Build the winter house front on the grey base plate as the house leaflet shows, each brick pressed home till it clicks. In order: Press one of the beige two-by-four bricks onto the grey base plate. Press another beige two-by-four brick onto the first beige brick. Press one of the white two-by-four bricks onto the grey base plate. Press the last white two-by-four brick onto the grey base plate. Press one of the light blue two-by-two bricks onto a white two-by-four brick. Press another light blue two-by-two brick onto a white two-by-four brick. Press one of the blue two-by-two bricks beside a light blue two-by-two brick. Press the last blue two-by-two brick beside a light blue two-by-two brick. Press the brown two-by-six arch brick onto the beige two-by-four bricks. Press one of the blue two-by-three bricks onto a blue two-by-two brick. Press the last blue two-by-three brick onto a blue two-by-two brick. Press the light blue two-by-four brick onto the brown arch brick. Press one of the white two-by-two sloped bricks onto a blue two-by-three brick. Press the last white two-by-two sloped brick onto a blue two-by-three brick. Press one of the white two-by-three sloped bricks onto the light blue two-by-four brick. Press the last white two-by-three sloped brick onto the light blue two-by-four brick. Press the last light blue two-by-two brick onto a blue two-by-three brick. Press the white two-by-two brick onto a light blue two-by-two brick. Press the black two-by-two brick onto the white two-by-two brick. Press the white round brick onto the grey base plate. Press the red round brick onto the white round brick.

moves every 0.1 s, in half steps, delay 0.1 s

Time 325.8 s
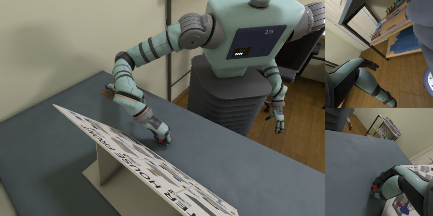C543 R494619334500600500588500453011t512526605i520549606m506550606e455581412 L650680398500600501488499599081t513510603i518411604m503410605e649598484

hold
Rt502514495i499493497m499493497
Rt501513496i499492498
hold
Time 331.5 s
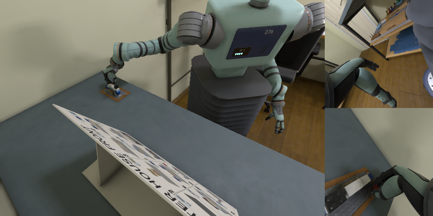C543 R429616423500600500407500538008t512528604i520548605m506550605e497587471 L650680398500600501488499599081t513510603i518411604m503410605e649598484

hold
hold
R501498496
R501498492500502500500
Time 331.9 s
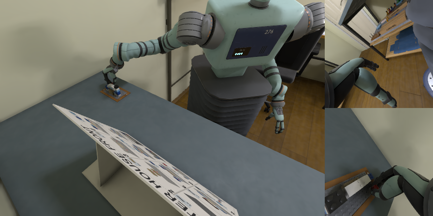C543 R429616423500600500407500538008t513528604i520548605m506550605e497587471 L650680398500600501488499599081t513510603i518411604m503410605e649598484

R503498494
R506498497t503512497i499494498m499494498
R506498499t502510497i499495498m499495498
R508498499t502511497
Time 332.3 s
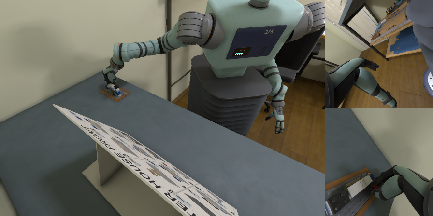C543 R430616422500600500408500539008t513528604i520548605m506550605e497587471 L650680398500600501488499599081t513510603i518411604m503410605e649598484

Rt502511496i498493497m499494497
R504498497t502512496i498491497m500492497
Rt501511496i498492497m500494497
Rt501510497i499494498m500495498
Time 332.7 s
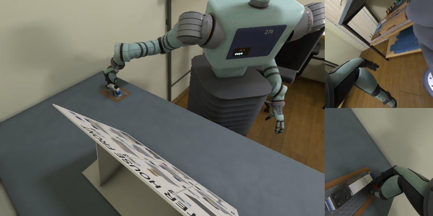C543 R431616422500600500408500539008t514528604i520548605m505550605e497587471 L650680398500600501488499599081t513510603i518411604m503410605e649598484

hold
Rm500496499
Rt500510497
hold
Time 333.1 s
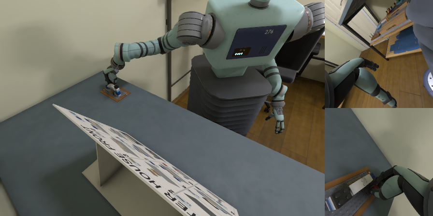C543 R431616422500600500408500539008t514528604i520548605m505549605e497587471 L650680398500600501488499599081t513510603i518411604m503410605e649598484

R500498500
R499498504
R497498508
R495498507
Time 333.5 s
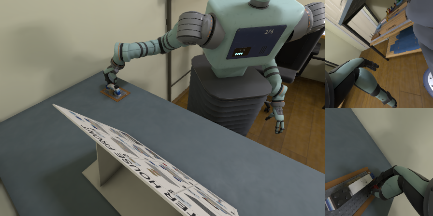C543 R431616422500600500408500539008t513528604i520548605m506550605e497587471 L650680398500600501488499599081t513510603i518411604m503410605e649598484

R492498503
R496498499
R499498496t501513496m500496498
R501498496t501515495i498495498m499495498
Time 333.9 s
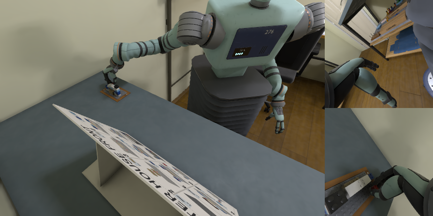C543 R430616423500600500408500539008t513527605i520547605m506549605e497587471 L650680398500600501488499599081t513510603i518411604m503410605e649598484

R504498497t501514496m500496498
R508498497t501511497i499496499
R508496497
Ri499494498
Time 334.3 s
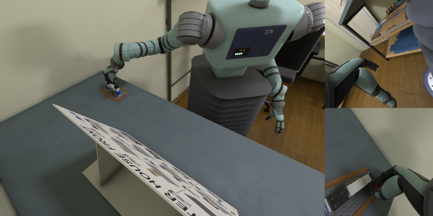C543 R430616423500600500408500539008t513528604i520548605m506550606e497587471 L650680398500600501488499599081t513510603i518411604m503410605e649598484

R504498497t501510497i498492497m499493497
Rt501511497
Rt501513496i498491497m499492497
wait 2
R498496500m500491496
R496496501t501509497i498493497m500493497
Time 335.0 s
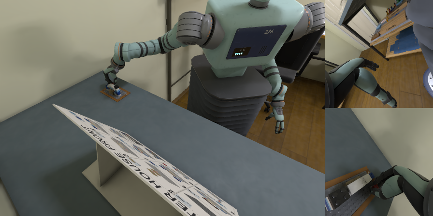C543 R431616423500600500408500539008t513529604i520549606m505551606e498587471 L650680398500600501488499599081t513510603i518411604m503410605e649598484

Rt500504499i500498499m500498499
Rt500501500i500501500m500501500
R500496500t500500499i500502500m500502500
Rt500499499i500503500m500503500
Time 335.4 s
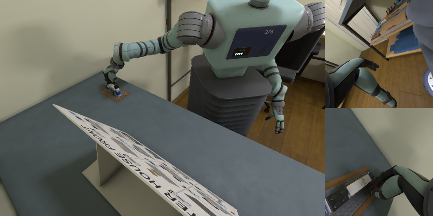C543 R430616423500600500408500539010t513527605i520549606m505551606e497587471 L650680398500600501488499599081t513510603i518411604m503410605e649598484

Rt500498499i500503500m500503500
Rt500495500i500507500m500506500
Rm500504500
Ri500504500
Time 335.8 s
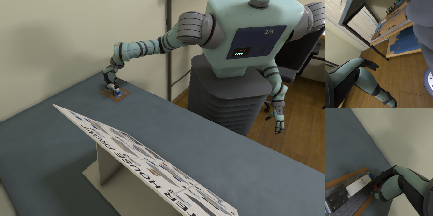C543 R430615423500600500408500539016t513525604i520553606m506555606e497587471 L650680398500600501488499599081t513510603i518411604m503410605e649598484

hold
hold
R502488500
R502480500500502500500
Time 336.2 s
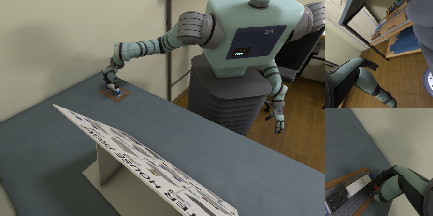C543 R430615423500600500408500539022t513522604i520557606m506557606e497587471 L650680398500600501488499599081t513510603i518411604m503410605e649598484

R500480500500516500500
R500484498500530500500
R500486498500536500500
R500486498502534500500e465482493
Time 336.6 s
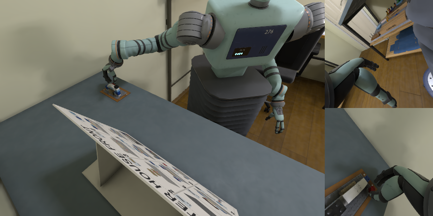C543 R430612423500600499415500552022t513522604i520557606m506557606e493585471 L650680398500600501488499599081t513510603i518411604m503410605e649598484

R502488498502520500500e477490493
R502494500e492492499
R502496500500502500500e498498500
R502496500
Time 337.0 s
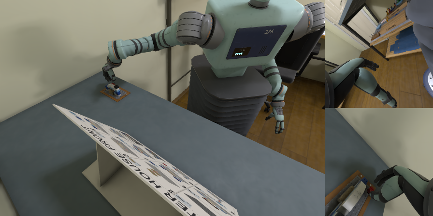C543 R430610423500600500422500563022t513522604i520557606m506557606e488582469 L650680398500600501488499599081t513510603i518411604m503410605e649598484

hold
hold
Rt499497501i499504501m500497498
Rt499487502i497515502m499486488
Rt500476501i497525500m499482474
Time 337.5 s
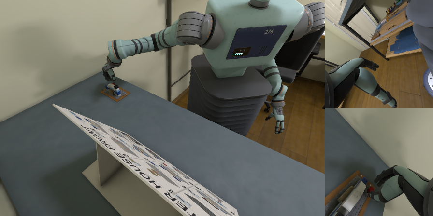C543 R430610423500600500422500563024t513520605i520559606m505555605e488582469 L650680398500600501488499599081t513510603i518411604m503410605e649598484

Rt500472498i495526497m499484465
Rt501479497i495518496m501493470
Rt500488497m501498482
hold
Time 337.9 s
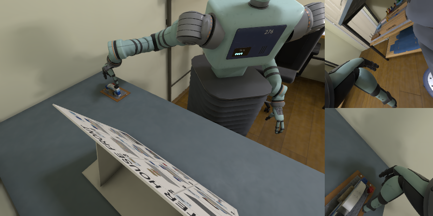C543 R430610423500600500422500563056t513493604i514587604m505537567e488582469 L650680398500600501488499599081t513510603i518411604m503410605e649598484

hold
Rm500500499
Rt500509502i499490502
Rt500515502i499484502
Rt500516501i499483501
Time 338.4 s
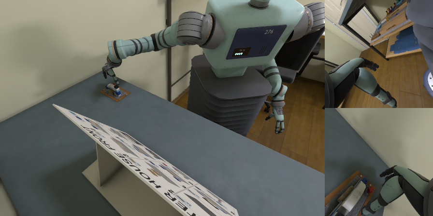C543 R430610423500600500422500563058t512491603i513587604m505537563e488582469 L650680398500600501488499599081t513510603i518411604m503410605e649598484

Rt500511500i500488500
Rt500509500i500489500
Rt500511500i500488500
Rt500511500i500489500
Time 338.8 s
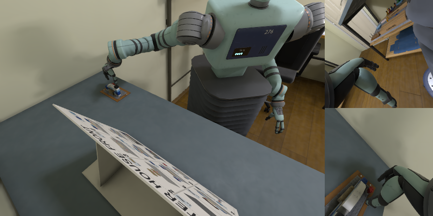C543 R430610423500600500422500563033t513507605i512568605m505537563e488582469 L650680398500600501488499599081t513510603i518411604m503410605e649598484

Rt500510500i500494500
Rt500500499i500497499
Rt500504499i501492499m500500499
Rt500503500i500499500m500499500
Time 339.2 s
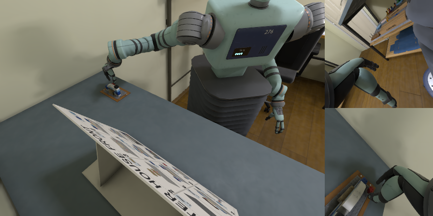C543 R430610423500600500422500563017t513518605i512559605m505537563e488582469 L650680398500600501488499599081t513510603i518411604m503410605e649598484

Rt500504500i500498500m500500499
Rt500500501i500503500m500500501
Rt500501500i500502500
hold
hold
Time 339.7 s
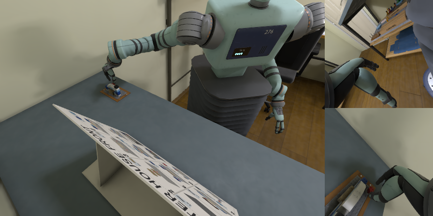C543 R430610423500600500422500563014t513520605i513557605m505536563e488582469 L650680398500600501488499599081t513510603i518411604m503410605e649598484

R502502500t500502499
R504506499t500506499i500496499m500500498
R506506499t500502500i500499500m500500499
R506506497t500503500i500497500
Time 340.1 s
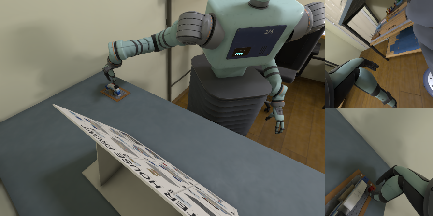C543 R430612423500600500422500563010t513524604i513556605m505537562e489583469 L650680398500600501488499599081t513510603i518411604m503410605e649598484

Rt500499500i500501500
R502498500t500504499i500496499m500500499
Rt500503500i500497500m500500501
Ri500498501
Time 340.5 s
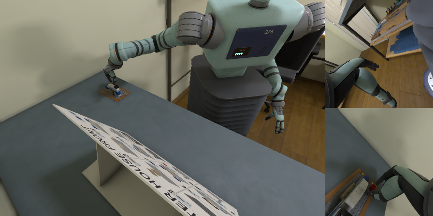C543 R431613423500600500422500563007t513525604i513554604m505537561e489584469 L650680398500600501488499599081t513510603i518411604m503410605e649598484

Rt500502501i500498501
Rt500503501i500497501
Ri500495500
Rt500505500i501494500
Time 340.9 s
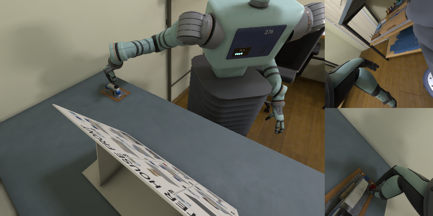C543 R431613423500600500422500563003t513528605i513551606m505536563e489584469 L650680398500600501488499599081t513510603i518411604m503410605e649598484

Rt500506500i501493500
Rt500506500i501494500
Rt499505500i500495499
R502500500t500505498i501494498m500500499
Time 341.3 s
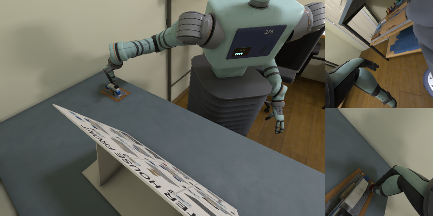C543 R431613423500600500422500563000t513534605i514545606m505536563e489584469 L650680398500600501488499599081t513510603i518411604m503410605e649598484

R502502500t500508497i501491497m500500497
R500506500t500505498i501494498
R500512498t500507498i501493498m500500497
R500518498t501508498i501493498m500500497
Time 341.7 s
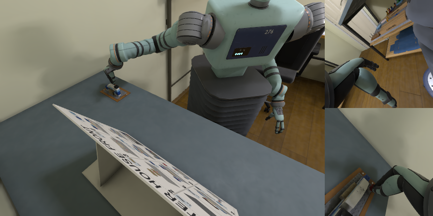C543 R431614423500600500422500563000t513534605i514542605m505537560e490584469 L650680398500600501488499599081t513510603i518411604m503410605e649598484

R498522500
R498522498t501510497i501494498m500500497
Rt501512497i501493498
hold
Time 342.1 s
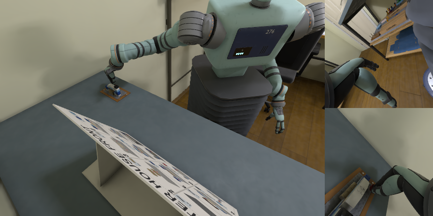C543 R431614423498600500422499563000t513532606i514540605m505537557e490586468 L650680398500600501488499599081t513510603i518411604m503410605e649598484

Rm500501499
Rt500503499i500502501m500500501
R498522498t500504498i500501500m500500503
Rt500511497i501493498
R498520498m500500501
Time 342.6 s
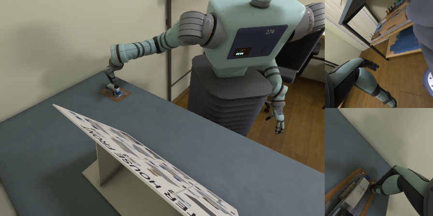C543 R431614423499600500422499563000t513533606i515540604m505537558e490586468 L650680398500600501488499599081t513510603i518411604m503410605e649598484

R499514496m500500498
R499506496t499503499i499502501m500500499
R500498498t500506498i501498500m500500501
R502488498t500510497i501492497
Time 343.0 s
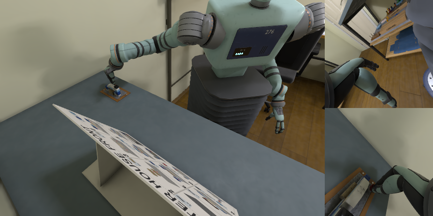C543 R431614423500600500422499563000t513534606i514541605m505537557e490585469 L650680398500600501488499599081t513510603i518411604m503410605e649598484

R502476498t501511497m500501500
R502466500t501504499i500499500m499500500
R506456499500494500500t501503499i500501501m500500502e493476509
R510450497500484500500
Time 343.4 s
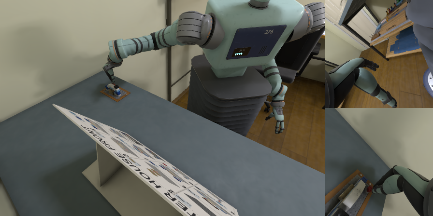C543 R431609423500600500422500562000t512533606i514542605m505537558e488581470 L650680398500600501488499599081t513510603i518411604m503410605e649598484

R511452494500470500500t501495500i499508502m500500502
R513456494500456500500t500480501i498521502m500500502
R517460494500444500500t501471499i499528500m500500502e540542501
R519462493500438500500t500474498i499525498e540544497
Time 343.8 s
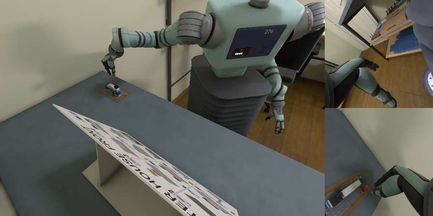C543 R433599422500600500408500539009t512524606i513555608m505537561e491580472 L650680398500600501488499599081t513510603i518411604m503410605e649598484

R519464493500440500500i500516497e534534497
R519466491500442500500t500493499e526524498
R521470491500446500500e518512498
R519474493500454500500e514506502
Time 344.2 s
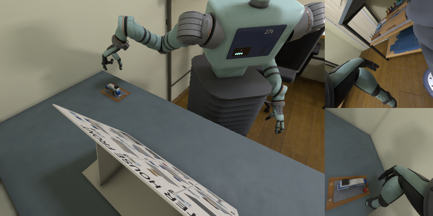C543 R438592420500600500400500495040t512504604i512575605m505537562e498587472 L650680398500600501488499599081t513510603i518411604m503410605e649598484

R517476494500462500500e508500503
R517478492500468500500e505498503
R513484494500476500500
R509488495500484500500
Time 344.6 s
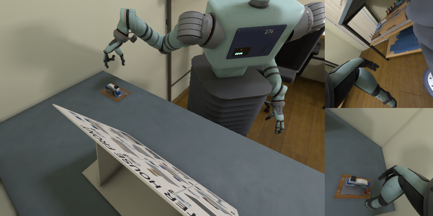C543 R441587419499600500405499467041t513503605i512576605m505537562e500588472 L650680398500600501488499599081t513510603i518411604m503410605e649598484

R506492497
hold
hold
hold
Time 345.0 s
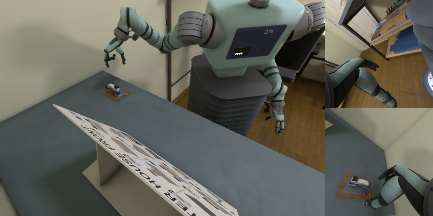C543 R442586419500600499407499463041t513503605i512576605m505537562e501587473 L650680398500600501488499599081t513510603i518411604m503410605e649598484

hold
hold
hold
hold
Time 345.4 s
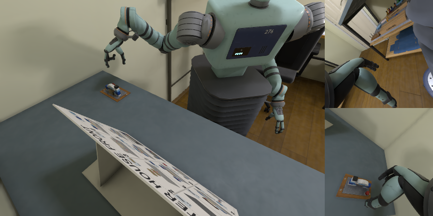C543 R442586419500600499407500463041t513503605i512576605m505537562e501587473 L650680398500600501488499599081t513510603i518411604m503410605e649598484

hold
hold
hold
hold
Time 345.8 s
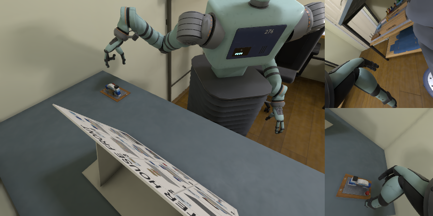C543 R442586419500600499407500463041t513503605i512576605m505537562e501587473 L650680398500600501488499599081t513510603i518411604m503410605e649598484

done
